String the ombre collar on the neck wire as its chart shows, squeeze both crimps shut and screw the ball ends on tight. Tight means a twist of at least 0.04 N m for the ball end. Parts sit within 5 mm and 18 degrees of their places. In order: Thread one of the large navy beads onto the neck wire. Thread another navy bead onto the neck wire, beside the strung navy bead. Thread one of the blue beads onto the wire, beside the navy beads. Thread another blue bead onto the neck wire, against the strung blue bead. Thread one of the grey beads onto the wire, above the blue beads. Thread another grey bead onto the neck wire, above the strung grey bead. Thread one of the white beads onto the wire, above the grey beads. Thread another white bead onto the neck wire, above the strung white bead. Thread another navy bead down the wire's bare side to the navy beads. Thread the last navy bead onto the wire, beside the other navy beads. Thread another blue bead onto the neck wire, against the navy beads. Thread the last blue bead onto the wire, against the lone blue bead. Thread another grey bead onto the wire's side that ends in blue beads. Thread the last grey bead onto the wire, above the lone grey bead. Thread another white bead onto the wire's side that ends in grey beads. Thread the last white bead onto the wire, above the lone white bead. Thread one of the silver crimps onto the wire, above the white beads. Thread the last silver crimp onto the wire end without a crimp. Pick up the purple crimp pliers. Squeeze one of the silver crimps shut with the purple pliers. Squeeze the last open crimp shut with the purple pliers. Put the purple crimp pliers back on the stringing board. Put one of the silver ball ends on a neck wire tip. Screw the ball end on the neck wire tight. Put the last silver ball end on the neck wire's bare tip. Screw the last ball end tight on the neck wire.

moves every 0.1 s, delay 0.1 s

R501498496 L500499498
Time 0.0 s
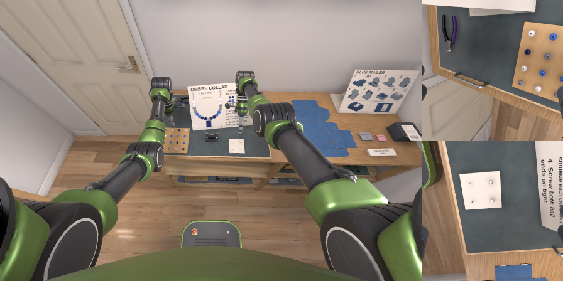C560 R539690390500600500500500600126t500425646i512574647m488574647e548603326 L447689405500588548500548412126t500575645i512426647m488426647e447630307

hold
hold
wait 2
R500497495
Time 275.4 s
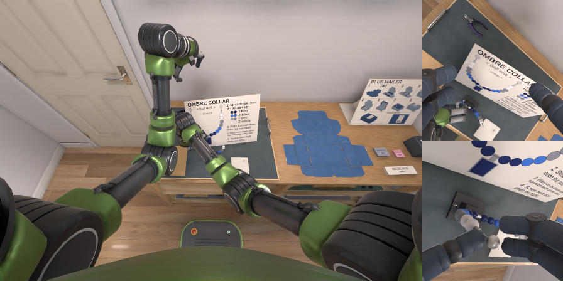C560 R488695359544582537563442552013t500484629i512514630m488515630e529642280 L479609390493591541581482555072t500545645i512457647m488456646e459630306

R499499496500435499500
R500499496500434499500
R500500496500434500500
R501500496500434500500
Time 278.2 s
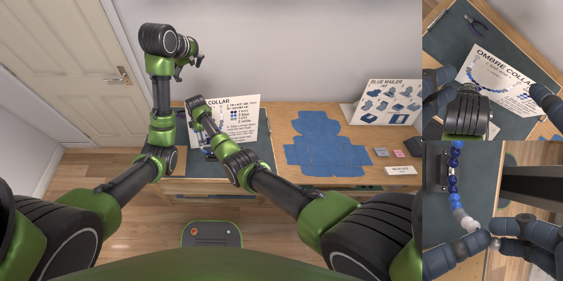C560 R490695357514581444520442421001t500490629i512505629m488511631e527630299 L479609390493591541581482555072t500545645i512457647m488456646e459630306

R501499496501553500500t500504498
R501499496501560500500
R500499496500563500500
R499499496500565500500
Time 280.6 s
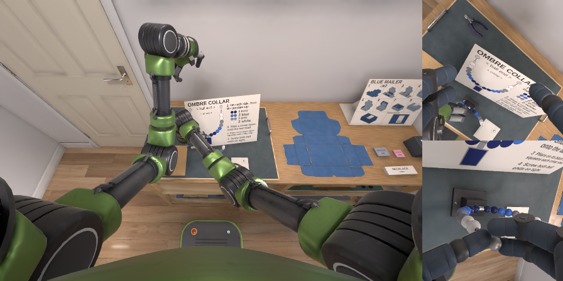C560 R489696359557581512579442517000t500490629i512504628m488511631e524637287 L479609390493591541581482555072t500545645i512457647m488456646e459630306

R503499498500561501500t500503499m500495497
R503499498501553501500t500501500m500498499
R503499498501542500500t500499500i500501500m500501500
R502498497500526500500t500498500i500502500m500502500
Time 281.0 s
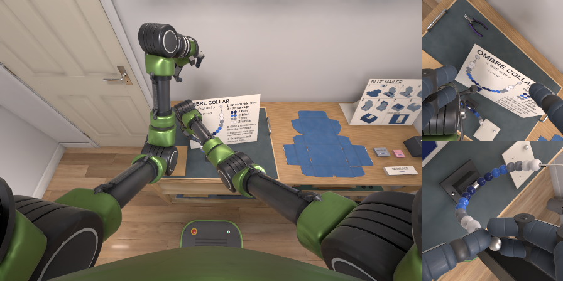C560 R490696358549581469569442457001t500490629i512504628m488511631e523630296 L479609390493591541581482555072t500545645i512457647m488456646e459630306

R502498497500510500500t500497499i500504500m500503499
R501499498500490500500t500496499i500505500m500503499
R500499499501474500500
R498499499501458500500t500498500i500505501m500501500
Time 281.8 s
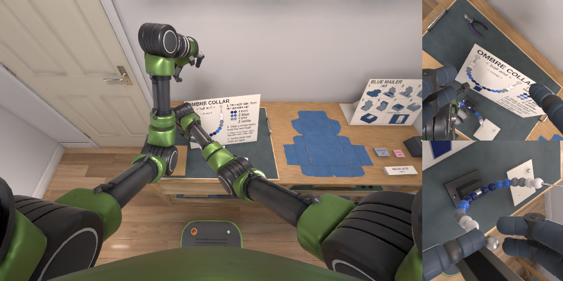C560 R490695359558581492581442489012t500484629i512513630m488515630e523634291 L479609390493591541581482555072t500545645i512457647m488456646e459630306

R498499498499435500500
R498500497499434500500
R498500497500434500500i500501500
R499500496500434500500
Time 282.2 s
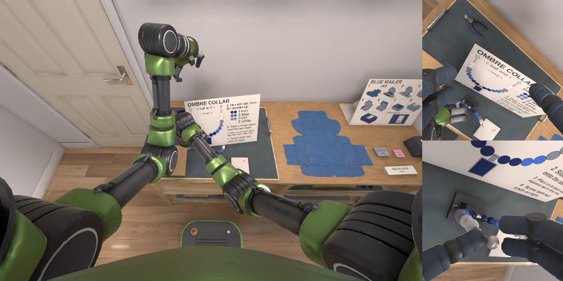C560 R488695360545582537563442552013t500484629i512514630m488515630e529642280 L479609390493591541581482555072t500545645i512457647m488456646e459630306

R500499496500434500500
R500499496500434499500
R500500496500434500500
R501500496500435500500
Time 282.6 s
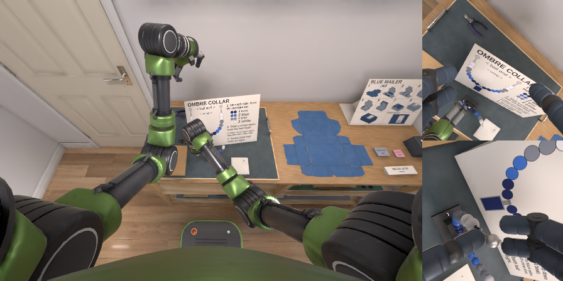C560 R487695359502581558504442581013t500484629i512515630m488515630e537648272 L479609390493591541581482555072t500545645i512457647m488456646e459630306

R501500496500434500500
R502499496500434500500
R502499496500434500500
R503499497500434500500
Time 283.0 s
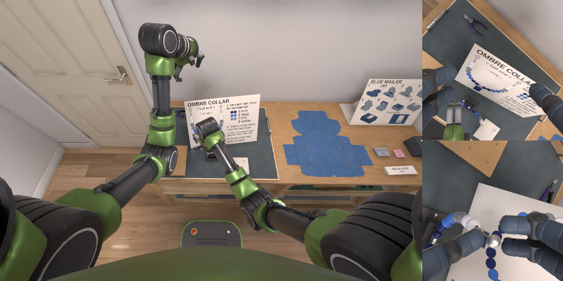C560 R486695358459581541443442558013t500484629i512515630m488515630e542649271 L479609390493591541581482555072t500545645i512457647m488456646e459630306

R503500497501434500500
R504500498501434499500
R504499499501434499500
R503498500500434500500
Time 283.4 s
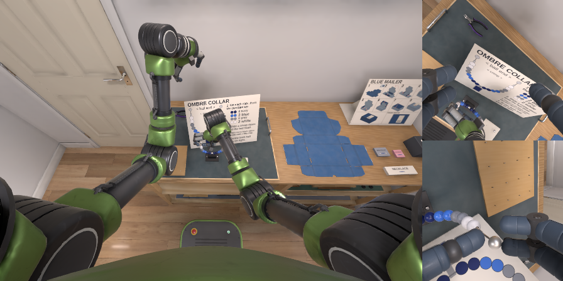C560 R487696356442581498419442497013t500484629i512515630m488515630e541646279 L479609390493591541581482555072t500545645i512457647m488456646e459630306

R503499500500434500500
R503499501500434500500
R503499501501434500500
R502499501501436500500
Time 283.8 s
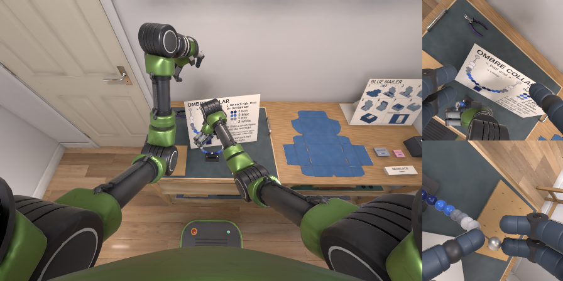C560 R488695356462581455448441438013t500484629i512515630m488515630e536639291 L479609390493591541581482555072t500545645i512457647m488456646e459630306

R501499501501439500500t500504500i500496500m500496500
R501499502501448500500t500505500i500495500m500495500
R500499502501458500500t500505500i500495500m500495500
R500499501501474500500i500495500m500498500
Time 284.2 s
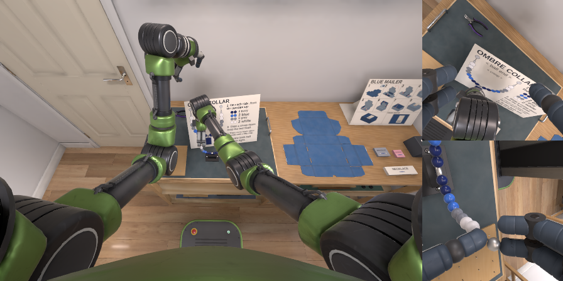C560 R490695356504581442505442419008t500487630i512512630m488512631e529631298 L479609390493591541581482555072t500545645i512457647m488456646e459630306

Rt500499500i500495500m500501500
Ri500495500
Rt500503499i500500499m500498499
R501499499500500500500t500505497i500500498m500496498
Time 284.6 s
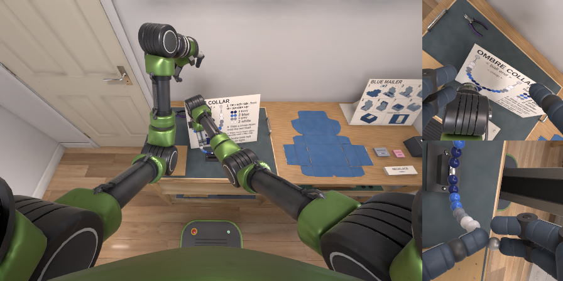C560 R490695357517581445524442422005t500487630i512506631m488512631e527630299 L479609390493591541581482555072t500545645i512457647m488456646e459630306

Rt500507496i500499498m500494497
R501499499
R501499499500502500500
R501499498500514500500t500504498
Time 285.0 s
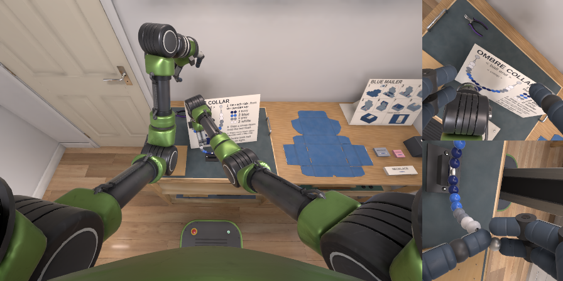C560 R490696357517581445524442422001t500490629i512505629m488512631e527630299 L479609390493591541581482555072t500545645i512457647m488456646e459630306

R501499497500528500500m500494497
R502499496500545500500
R501499496500556500500
R501499496500564500500
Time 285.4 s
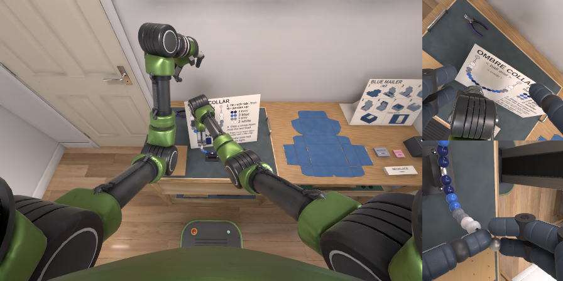C560 R490696356500581442499442419001t500491629i512505628m488512631e530632297 L479609390493591541581482555072t500545645i512457647m488456646e459630306

R500499496500567500500
R499499496500569500500
R498499496500569500500
R497499497500570500500
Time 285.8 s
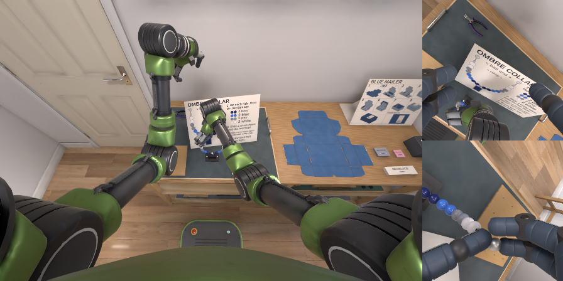C560 R488695356457581461440442445001t500491629i512505628m488512631e537640288 L479609390493591541581482555072t500545645i512457647m488456646e459630306

R497499498500570500500
R497499499500570500500
R497499499500569500500
R497499500499570500500
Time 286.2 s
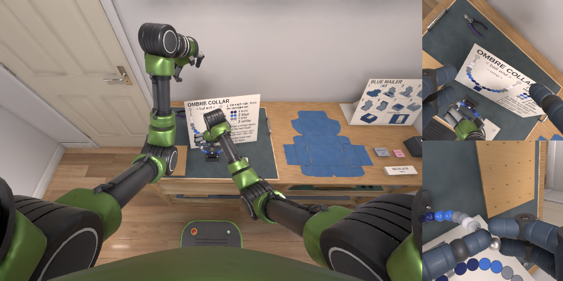C560 R487695356443581509419442511001t500490629i512505628m488511631e542647276 L479609390493591541581482555072t500545645i512457647m488456646e459630306

R497499501499570500500
R498499502500568500500
R499499501500564500500
R500500501500556500500
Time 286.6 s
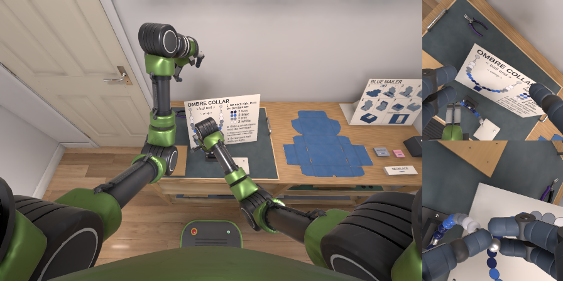C560 R486695358470582549457442569000t500491629i512505628m488512631e541649270 L479609390493591541581482555072t500545645i512457647m488456646e459630306

R500500501500545500500t500502499m500495497
R501500500500528501500t500501500m500498499
R502499499500513501500t500499500i500501500m500501500
Rt500497500i500502500m500502500
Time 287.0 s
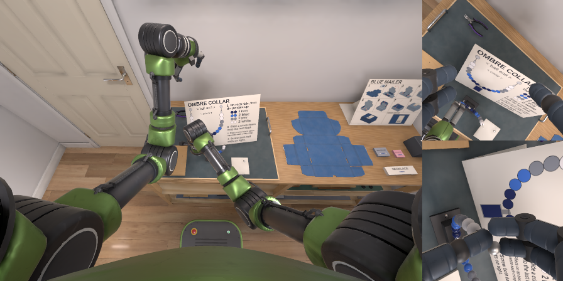C560 R486695359502582558502442581000t500491628i512505628m488512631e537648272 L479609390493591541581482555072t500545645i512457647m488456646e459630306

R502499498500501500500t500496500i500504500m500503500
Rt500495500i500505500m500504500
R501500499t500495500i500508501m500504499
Rt500496501i500507502m500501500
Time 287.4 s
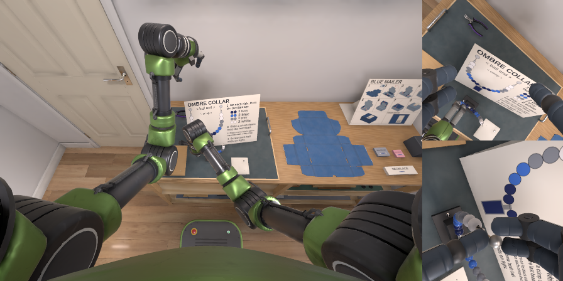C560 R487695359504582558506442581007t500487628i512508628m488515631e537648272 L479609390493591541581482555072t500545645i512457647m488456646e459630306

hold
Rm500499500
R500499499500501500500
R500499499495507501500
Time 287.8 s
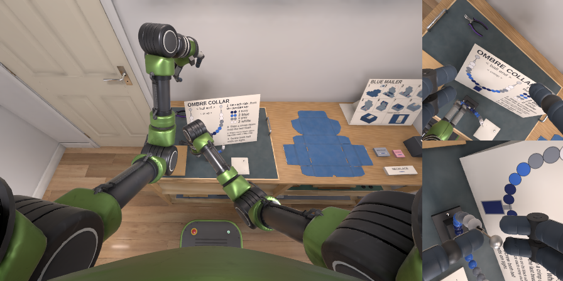C560 R487696359504582558506442581015t500483629i512515630m488516631e537648272 L479609390493591541581482555072t500545645i512457647m488456646e459630306

R500498500490515502500i500501500
R500498501483525504500
R500498502479531506500
R500498501480530507500
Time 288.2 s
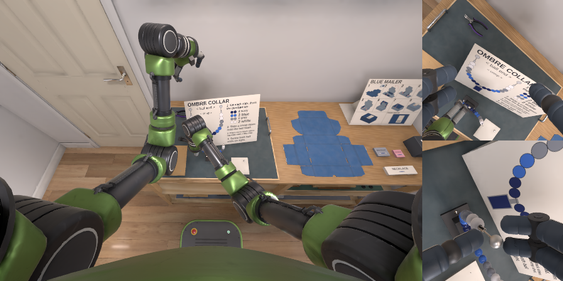C560 R487696359511588547521452585015t500483629i512516630m488516631e534645277 L479609390493591541581482555072t500545645i512457647m488456646e459630307

R501498500484524507500
R501499499491515505500
R501499498496507503500
R501499498
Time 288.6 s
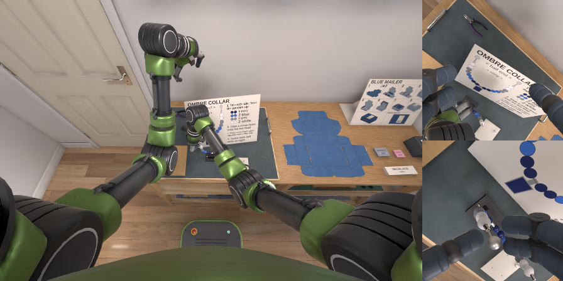C560 R487695358515596523550472582015t500483629i512516630m488516631e532640285 L479609390493591541581482555072t500545645i512457647m488456646e459630306

hold
hold
hold
hold
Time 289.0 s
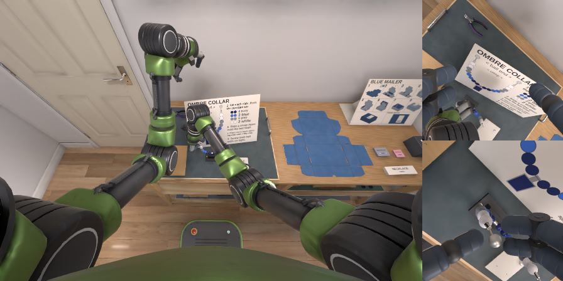C560 R487695359514596522552473581015t500483629i512516630m488516631e532640286 L479609390493591541581482555072t500545645i512457647m488456646e459630306

hold
R500500499
hold
hold
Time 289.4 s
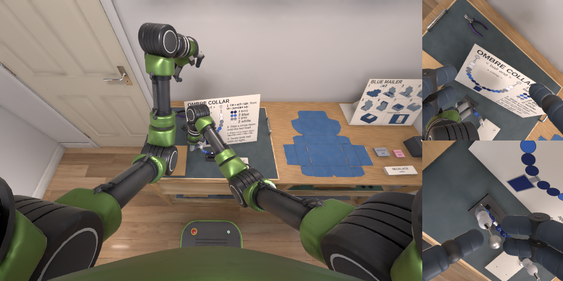C560 R487696359514596522552473581015t500483629i512516630m488516631e532640286 L479609390493591541581482555072t500545645i512457647m488456646e459630306

hold
R499499500
Rt500504500i500496500m500495500
R499499500t500505500i500495500
Rt500505500m500495500
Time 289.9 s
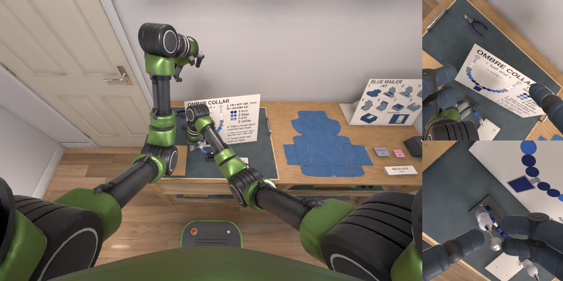C560 R486696359514596522552473581012t500485629i512514630m488514631e532640286 L479609390493591541581482555072t500545645i512457647m488456646e459630306

Rt500505500i500495500
Rt500503500i500495500m500500499
Rt500499500i500495500
Ri500495500m500500499
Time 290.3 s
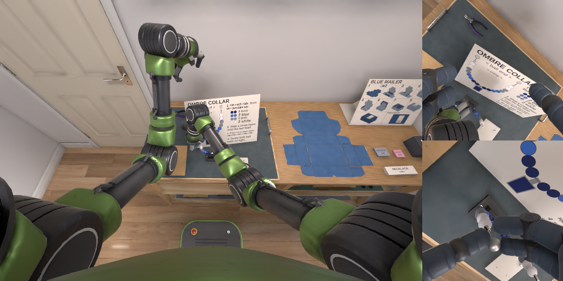C560 R486696359514596522552473581004t500489630i512508630m488513631e532640286 L479609390493591541581482555072t500545645i512457647m488456646e459630306

Rt500505497i500499499m500496498
Rt500512493i500495496m500491496
Rt500517488i500491493m500486492
Rt500515489i500491494m500485492
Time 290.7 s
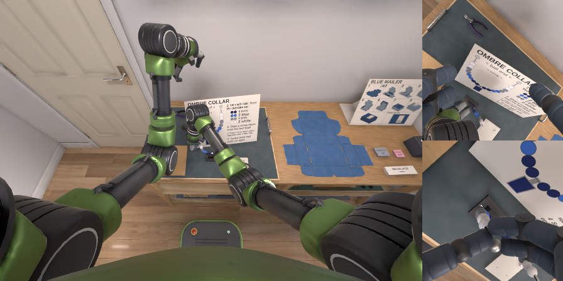C560 R486696359514596522552473581000t500493628i512504628m488513631e532640286 L479609390493591541581482555072t500545645i512457647m488456646e459630306

Rt500512492i500493496m500484491
Rt500509495i500493497m500488493
Ri500492497m500489494
Ri500491496m500489494
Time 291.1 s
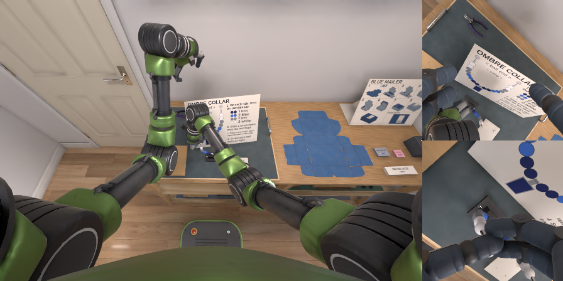C560 R486696359514596522552473581000t500500623i512502627m488507629e532640286 L479609390493591541581482555072t500545645i512457647m488456646e459630306

Rt500508495m500488494
hold
Rt500503498i500496498m500493496
Rt500491503i500506501m500502499
Rt500484505i500513503m500509501
Rt500483506i500513503m500510501
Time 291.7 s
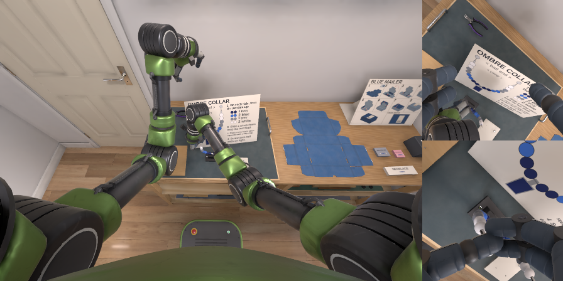C560 R486695359514596522552473581000t500499624i512503628m488507630e532640286 L479609390493591541581482555072t500545645i512457647m488456646e459630306

Rt500484505i500509502m500508501
Rt500492502m500504500
Rt500499500m500501500
hold
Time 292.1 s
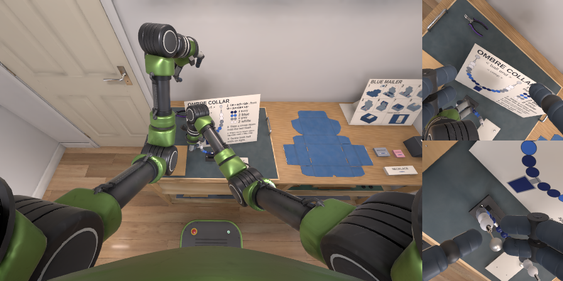C560 R486696359514596522552473581018t500481630i512515631m488516631e532640286 L479609390493591541581482555072t500545645i512457647m488456646e459630306

Rm500499500
hold
hold
hold
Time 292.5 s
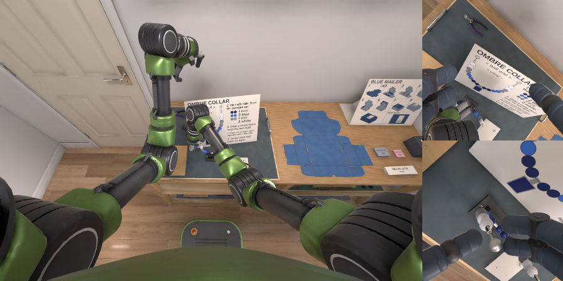C560 R486696359514596522552473581016t500482629i512516631m488516631e532640286 L479609390493591541581482555072t500545645i512457647m488456646e459630306

hold
hold
R500499498
hold
hold
R501499499
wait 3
R501499499t500504500i500496500m500496500
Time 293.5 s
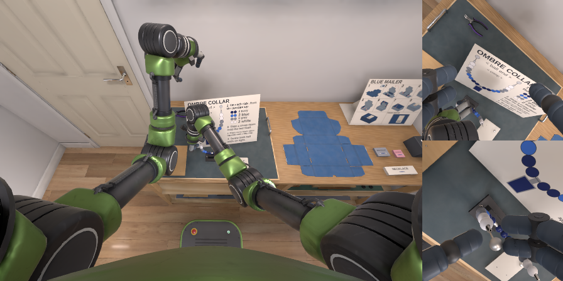C560 R486696359514596522552473581016t500482629i512516631m488516631e532640286 L479609390493591541581482555072t500545645i512457647m488456646e459630306

Rt500505500i500495500m500495500
Rt500505500i500495500m500495500
Rt500505500i500495500m500495500
Rt500505500i500495500m500500499
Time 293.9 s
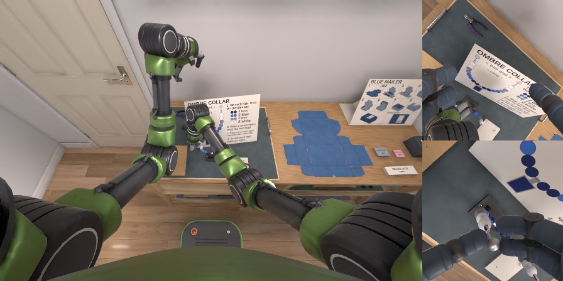C560 R486695359514596522552473581007t500487630i512511631m488512631e532640286 L479609390493591541581482555072t500545645i512457647m488456646e459630306

Rt500499500i500495500
Rt500501499i500500499m500498499
Rt500507495i500496497m500492497
Rt500514490i500492494m500487494
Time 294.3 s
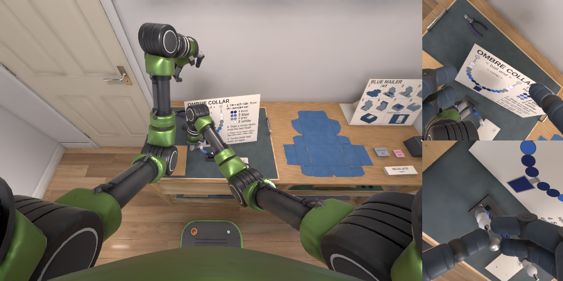C560 R486695359514596522552473581004t500489629i512507630m488512631e532640286 L479609390493591541581482555072t500545645i512457647m488456646e459630306

Rt500517488i500489493m500485492
Rt500514490m500485491
Rt500510494i500495498m500486493
Rt500507497i500494498m500488494
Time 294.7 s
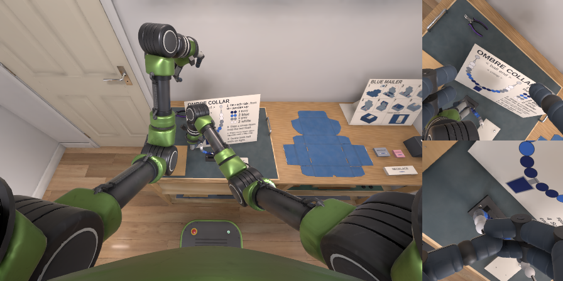C560 R486695359514596523552473581000t500499623i512502626m488507629e532640286 L479609390493591541581482555072t500545645i512457647m488456646e459630306

Rt500507496i500493497m500488493
Rt500508495i500491496m500488493
Rt500508495m500487493
Rm500488493
Rt500502498i500497498m500493495
Rt500492503i500507502m500502499
Rt500484505i500514503m500509500
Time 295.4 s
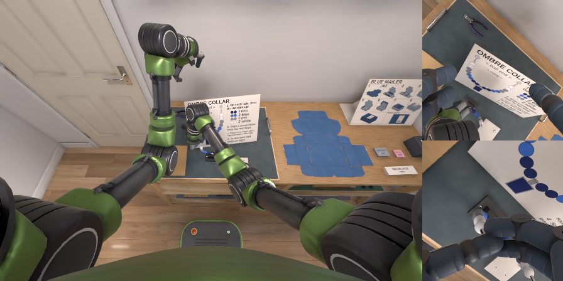C560 R486695359514596522552473581000t500500624i512502627m488506630e532640286 L479609390493591541581482555072t500545645i512457647m488456646e459630306

Rt500483506m500510501
Rt500483506m500509501
Rt500492503
Rt500499500m500501500
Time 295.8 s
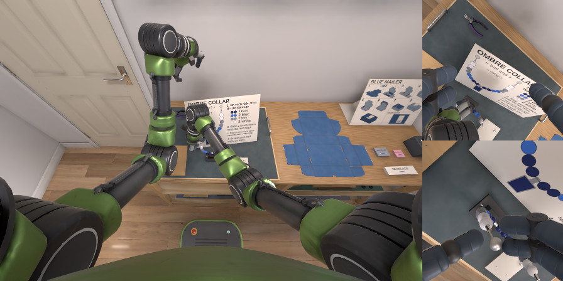C560 R486695359515596522552473581017t500482630i512515630m488516630e532640286 L479609390493591541581482555072t500545645i512457647m488456646e459630306

Ri500501500
Rt500502499m500499500
hold
Rt500501500
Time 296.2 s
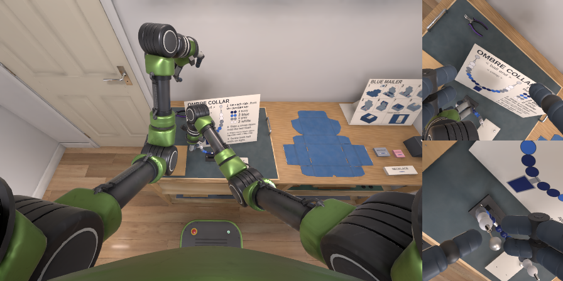C560 R486696359514596522552473581017t500482629i512516630m488516630e532640286 L479609390493591541581482555072t500545645i512457647m488456646e459630306

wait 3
Rt500504500i500496500m500496500
Rt500505500i500495500m500495500
R500499499t500505500i500495500m500495500
Rt500505500i500495500m500495500
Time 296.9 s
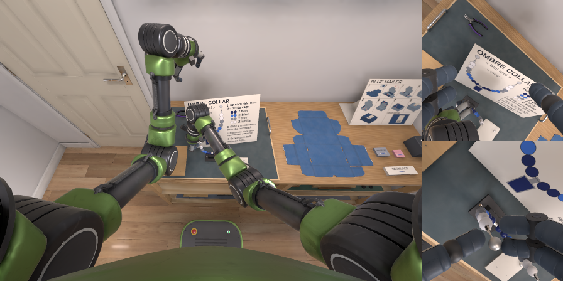C560 R486696359514596522552473581010t500486629i512513631m488514630e532640286 L479609390493591541581482555072t500545645i512457647m488456646e459630306

Rt500505500i500495500m500501500
Rt500499500i500495500m500501500
Ri500495500
Rt500508495i500496497m500492496
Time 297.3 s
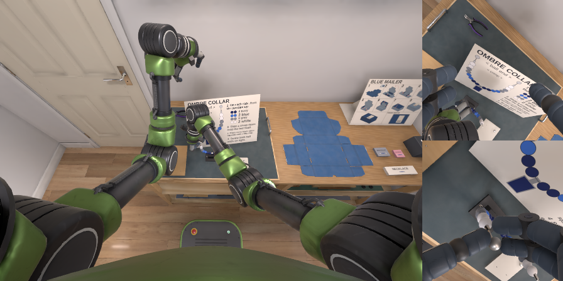C560 R486695359514596522552473581004t500489630i512507631m488514631e532640286 L479609390493591541581482555072t500545645i512457647m488456646e459630306

Rt500516489i500492493m500486493
Rt500520485i500489491m500483490
Rt500516488m500483490
R501500498500499500500t500512491i500491496m500484491
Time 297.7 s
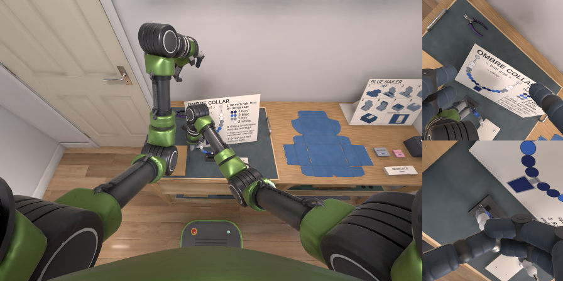C560 R486695359514596523552473581000t500497624i512502626m488510630e532640286 L479609390493591541581482555072t500545645i512457647m488456646e459630306

Rt500509495m500487493
Ri500490496
Rt500510494m500487493
Rt500510493i500489494
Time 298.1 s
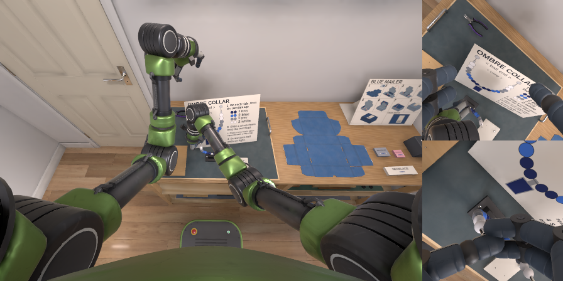C560 R486695359514596523551473582000t500501623i512501627m488506629e532640286 L479609390493591541581482555072t500545645i512457647m488456646e459630306

Ri500489494
Rt500504497i500495497m500492495
Rt500492503i500506501m500502499
Rt500483505i500514503m500509501
Rt500483506i500513503m500510501
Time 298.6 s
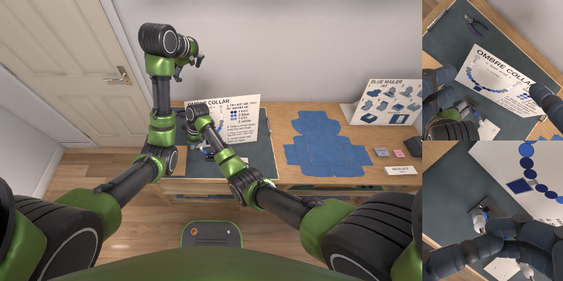C560 R486695359514596523551473582000t500499624i512504627m488507629e532640286 L479609390493591541581482555072t500545645i512457647m488456646e459630306

Rt500483507
Rt500490503m500504501
Rt500497501
Rt500501499
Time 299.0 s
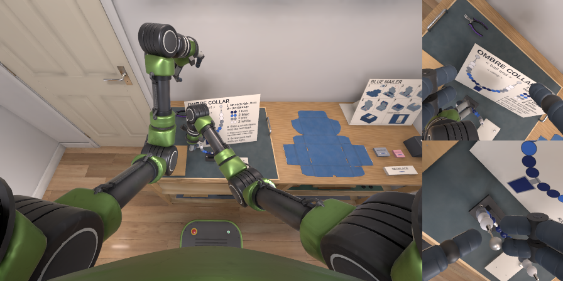C560 R486695359514596523551473582017t500481630i512515630m488516630e532640286 L479609390493591541581482555072t500545645i512457647m488456646e459630306

hold
hold
Rt500501500
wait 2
R501500499
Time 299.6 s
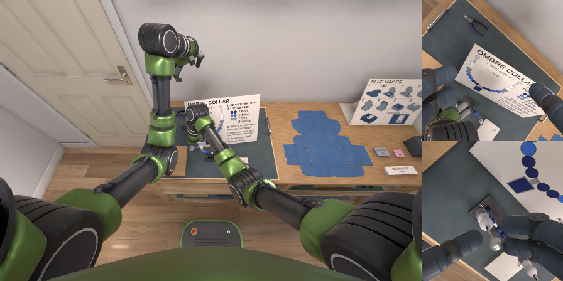C560 R486695359514596523551473582016t500483629i512515630m488516631e532640286 L479609390493591541581482555072t500545645i512457647m488456646e459630306

Rt500504500i500496500m500496500
Rt500505500i500495500m500495500
Rt500505500m500495500
Rt500505500i500495500m500495500
R500499498t500505500i500495500m500500499
